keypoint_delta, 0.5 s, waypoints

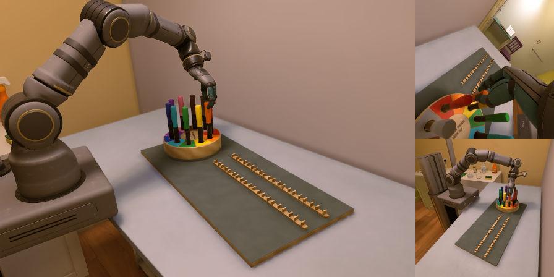R -18 302 947, 0 100 0, 51 0 -86, 8, tips 13 29 104, 17 48 105, 3 52 105. Base. Camera 474, -3 40 92, 100 7 0

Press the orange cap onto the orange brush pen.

R500500501497501503502500496t500498500i500502500m500502500 B500500500
